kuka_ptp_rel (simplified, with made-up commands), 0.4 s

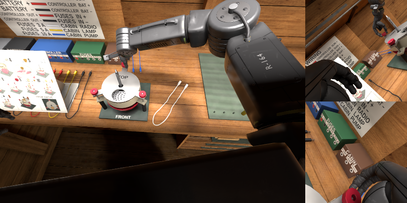R joints 95 8 -113 78 63 -53 74, 599 51 989, -2 0 -100, 98 22 -2, 21, tips 11 24 104, 20 58 105, 5 56 105, -8 34 51, -17 33 46. L joints 90 122 -109 117 146 -33 -78, 341 441 1032, 37 -21 -91, -78 45 -42, 32, tips 13 -17 105, 20 -62 105, 5 -61 105, -8 -34 56, -18 -33 50. Torso joints 791. Base. Camera 119 -8 1444, 49 -8 -87, -15 -99 0

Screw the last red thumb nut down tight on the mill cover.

R: PTP_REL {A1 -4.38, A2 -8.16, A3 4.62, A4 -11.01, A5 0.10, A6 -19.84, A7 19.32}
R: GRIP(6.0)
R: SET_thumb({thumb_x 1.1, thumb_y 0.4, thumb_z 0.2})
R: SET_ring({ring_x 0.1, ring_y -0.1, ring_z -2.5})
R: SET_little({little_x -0.5, little_y 0.1, little_z -1.9})
L: PTP_REL {A1 0.21, A2 -0.21, A3 -0.44, A4 -0.07, A5 -0.12, A6 0.25, A7 -0.08}
L: GRIP(31.9)
SET_torso({t1 1.9})
